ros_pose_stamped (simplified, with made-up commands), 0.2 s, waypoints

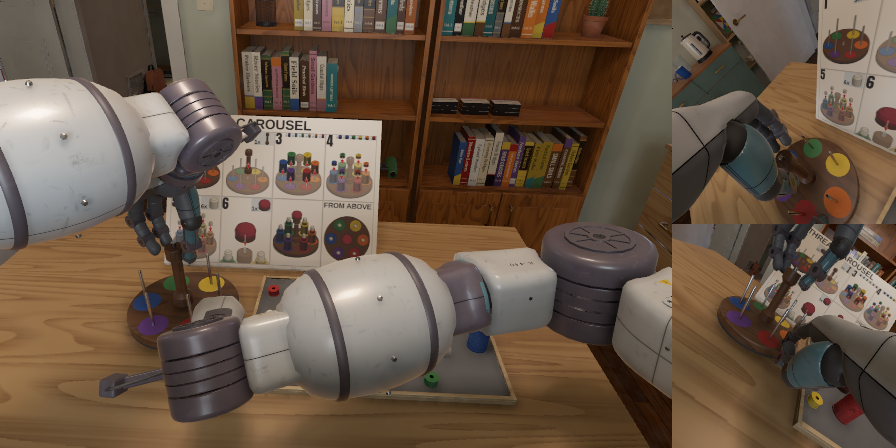R 672 313 8, 29 1 -96, 96 -1 29, 0, tips 44 96 117, 41 136 149, 8 50 80. L 794 390 138, 2 -2 -100, -57 -82 1, 42, tips 21 -27 153, 34 -89 154, 9 -89 155. Camera 181 204 530, 86 -10 -50, -10 -99 3
right_pose: {position: {x: 0.6721, y: 0.3127, z: 0.0079}, orientation: {x: 0.702, y: 0.697, z: 0.107, w: 0.097}}
right_gripper: {position: 0.0000}
right_thumb: {thumb_x: 0.0440, thumb_y: 0.0957, thumb_z: 0.1173}
right_index: {index_x: 0.0406, index_y: 0.1357, index_z: 0.1491}
right_middle: {middle_x: 0.0075, middle_y: 0.0501, middle_z: 0.0801}
left_pose: {position: {x: 0.7942, y: 0.3897, z: 0.1378}, orientation: {x: 0.954, y: -0.298, z: 0.011, w: 0.008}}
left_gripper: {position: 0.0424}
left_thumb: {thumb_x: 0.0214, thumb_y: -0.0266, thumb_z: 0.1532}
left_index: {index_x: 0.0338, index_y: -0.0895, index_z: 0.1545}
left_middle: {middle_x: 0.0094, middle_y: -0.0894, middle_z: 0.1546}

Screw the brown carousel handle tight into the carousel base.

right_pose: {position: {x: 0.6712, y: 0.3129, z: 0.0029}, orientation: {x: 0.703, y: 0.699, z: 0.096, w: 0.090}}
right_thumb: {thumb_x: 0.0448, thumb_y: 0.0959, thumb_z: 0.1177}
right_index: {index_x: 0.0395, index_y: 0.1258, index_z: 0.1521}
right_middle: {middle_x: 0.0075, middle_y: 0.0495, middle_z: 0.0804}
left_pose: {position: {x: 0.7946, y: 0.3899, z: 0.1371}, orientation: {x: 0.999, y: -0.045, z: 0.004, w: -0.001}}
left_gripper: {position: 0.0396}
left_thumb: {thumb_x: 0.0214, thumb_y: -0.0296, thumb_z: 0.1532}
left_index: {index_x: 0.0338, index_y: -0.0874, index_z: 0.1544}
left_middle: {middle_x: 0.0094, middle_y: -0.0864, middle_z: 0.1546}
